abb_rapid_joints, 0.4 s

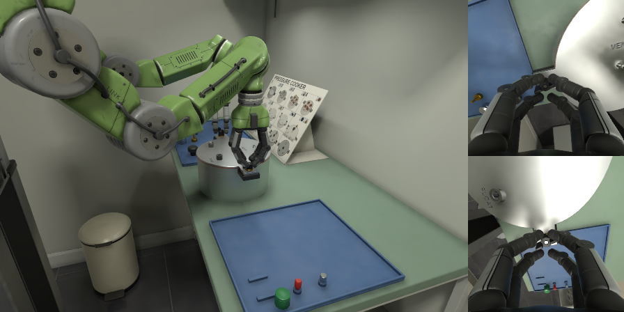R joints -22 3 27 84 117 152 155, 469 -39 149, 0 0 -100, 96 -28 0, 6, tips 18 -11 147, 18 11 147, -18 10 147, -18 -11 147. L joints 4 -11 61 55 131 133 -166, 504 230 149, -1 0 -100, -39 -92 1, 5, tips 18 11 147, 18 -11 147, -18 -11 147, -18 10 147. Torso joints 839. Base. Camera 141 -639 465, 39 83 -41, 90 -43 -1
T_ROB_R: MoveAbsJ [-22.2,3.2,27.2,83.8,117.0,151.6,155.3], vmax, fine, tool0;
T_ROB_R: g_MoveTo 5.5;
T_ROB_R: Set_thumb [18.5,-10.9,146.6];
T_ROB_R: Set_index [18.4,10.7,147.0];
T_ROB_R: Set_middle [-18.4,10.5,146.5];
T_ROB_R: Set_ring [-18.4,-11.3,146.8];
T_ROB_L: MoveAbsJ [4.5,-11.0,61.0,54.7,131.4,132.6,-166.3], vmax, fine, tool0;
T_ROB_L: g_MoveTo 5.2;
T_ROB_L: Set_thumb [18.5,10.6,146.8];
T_ROB_L: Set_index [18.4,-10.6,146.7];
T_ROB_L: Set_middle [-18.4,-10.8,146.5];
T_ROB_L: Set_ring [-18.4,10.0,146.6];
Set_torso [838.6];
Set_base [0.0,0.0,0.0];

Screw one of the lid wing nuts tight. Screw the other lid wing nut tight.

T_ROB_R: MoveAbsJ [-22.1,1.8,30.1,82.4,117.3,151.4,143.7], vmax, fine, tool0;
T_ROB_R: g_MoveTo 14.6;
T_ROB_R: Set_thumb [18.5,-15.9,146.6];
T_ROB_R: Set_index [18.4,16.6,147.0];
T_ROB_R: Set_middle [-18.4,16.5,146.5];
T_ROB_R: Set_ring [-18.4,-17.3,146.8];
T_ROB_L: MoveAbsJ [4.3,-10.5,60.1,56.4,129.7,134.5,-155.7], vmax, fine, tool0;
T_ROB_L: g_MoveTo 16.0;
T_ROB_L: Set_thumb [18.5,19.2,147.2];
T_ROB_L: Set_index [18.4,-15.6,146.7];
T_ROB_L: Set_middle [-18.4,-15.8,146.5];
T_ROB_L: Set_ring [-18.4,16.0,146.6];
Set_base [0.0,0.1,0.0];
